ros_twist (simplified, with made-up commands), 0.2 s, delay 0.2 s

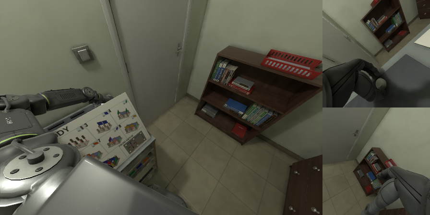R 526 -264 486, 0 0 -100, 100 0 0, 81, tips 13 -11 103, 18 89 104, 3 90 105, -10 90 102, -24 88 86. L 452 533 28, 0 0 -100, -93 36 0, 36, tips 13 -15 104, 20 -63 105, 5 -63 105, -8 -34 56, -18 -33 50. Base. Head 23 49. Camera 125 32 598, 61 26 -75, 39 -92 0

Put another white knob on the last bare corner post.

right_twist: {linear: {x: 0.000, y: 0.000, z: 0.000}, angular: {x: 0.00, y: 0.00, z: 0.00}}
right_gripper: {position: 0.081}
right_thumb: {thumb_x: 0.000, thumb_y: 0.000, thumb_z: 0.000}
right_index: {index_x: 0.000, index_y: 0.000, index_z: 0.000}
right_middle: {middle_x: 0.000, middle_y: 0.000, middle_z: 0.000}
right_ring: {ring_x: 0.000, ring_y: 0.000, ring_z: 0.000}
right_little: {little_x: 0.000, little_y: 0.000, little_z: 0.000}
left_twist: {linear: {x: -0.003, y: -0.004, z: -0.005}, angular: {x: 0.00, y: 0.00, z: 0.00}}
left_gripper: {position: 0.031}
left_thumb: {thumb_x: 0.004, thumb_y: -0.022, thumb_z: 0.000}
left_index: {index_x: 0.000, index_y: 0.022, index_z: 0.000}
left_middle: {middle_x: 0.000, middle_y: 0.020, middle_z: 0.000}
left_ring: {ring_x: 0.000, ring_y: 0.000, ring_z: 0.000}
left_little: {little_x: 0.000, little_y: 0.000, little_z: 0.000}
cmd_vel: {linear: {x: 0.000, y: 0.000}, angular: {z: 0.00}}
head: {pan: 0.00, tilt: 0.00}
